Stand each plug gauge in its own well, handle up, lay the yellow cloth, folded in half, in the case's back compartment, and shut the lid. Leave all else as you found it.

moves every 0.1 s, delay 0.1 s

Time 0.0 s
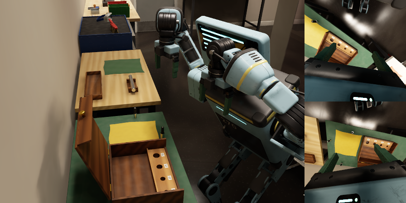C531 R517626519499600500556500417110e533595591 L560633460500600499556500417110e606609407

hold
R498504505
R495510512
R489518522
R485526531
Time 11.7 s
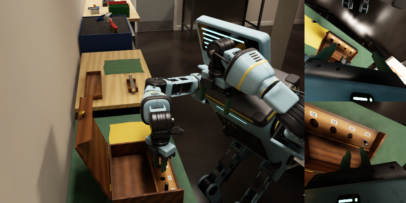C531 R508690442500600500566500425033e506646516 L560633460500600499556500417110e606608407

R467500548500508500500
R467500548501507500500
R467500547501507499500
R467500547500507499500
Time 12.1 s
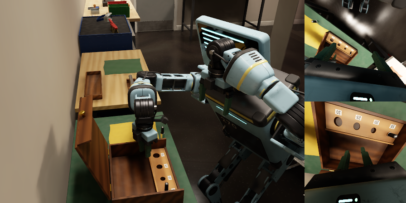C531 R493690463500600500556500417034e496647537 L560633460500600499556500417110e606608407

R467501548500507500500
R468501547501508500500e495501542 Le500500501
R470500543501507500500e498500538
R474500537500506500500e499502531
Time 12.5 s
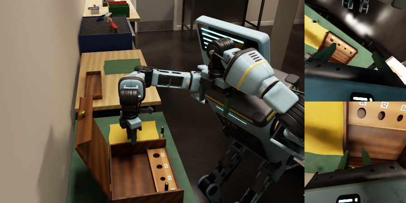C531 R478690484500600500547500411034e492649557 L560633460500600499556500417110e606608407

R480500528500504500500e500501522
R486500519500503500500
R493500509
R498500503
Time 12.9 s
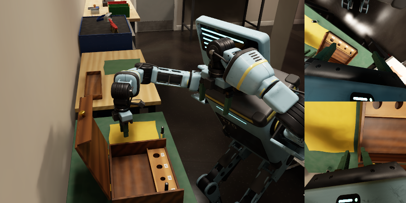C531 R471690495500600500541499409034e491649568 L560633460500600499556500417110e606608407

hold
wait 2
B501496499
B503490497
B505484495
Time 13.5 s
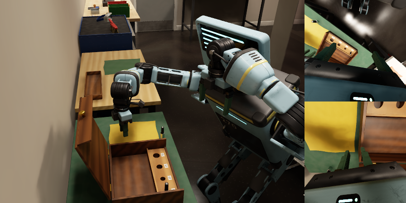C531 R470690496500600500541500409034e491649569 L560633460500600499556500417110e606608407

B506478494
B507472492
B508469491
B509467491
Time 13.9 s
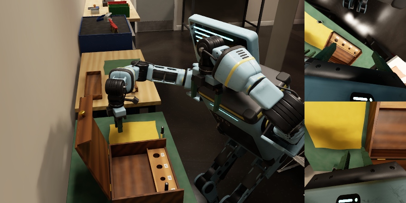C531 R462690505500600500540500408034e485649578 L551633467500600499554500416110e596608414

B510466491
B509467491
B508470491
B507474492
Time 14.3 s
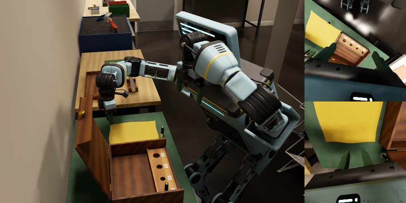C531 R450690520500600500537500407034e475649591 L538633480500600499552499415110e582608425

B506479494
B504485495
B503491497
hold
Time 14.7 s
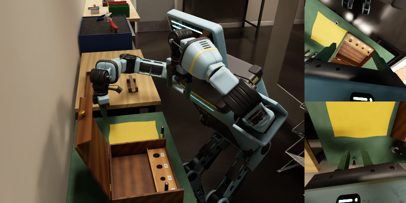C531 R442690530500600500535499406034e469649601 L529633488500600499550499414110e572608432

hold
hold
hold
hold
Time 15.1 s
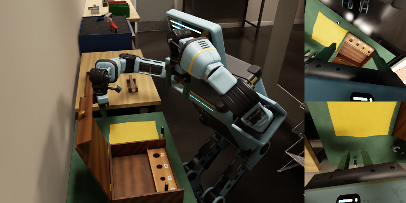C531 R442690530500600500535500406034e468649602 L529633489500600499550500414110e571608433

hold
hold
R492502498
R482505497
